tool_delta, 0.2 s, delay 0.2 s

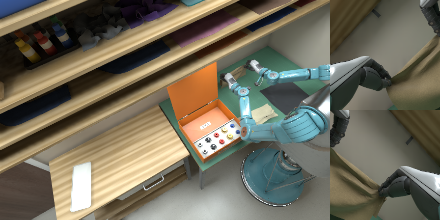R 430 1039 1002, -34 67 66, -31 -74 60, 0, tips 14 42 126, 22 47 125, 1 49 127. L 253 1041 910, -34 68 66, 32 74 -60, 0, tips 16 -42 124, 23 -55 126, 5 -52 124. Base. Camera 1178, -13 83 55, 99 16 0

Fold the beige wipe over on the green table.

R499501502500500500500t504528488i497485492m503489494 L501499502500500500501t502476489i497517493m500505498
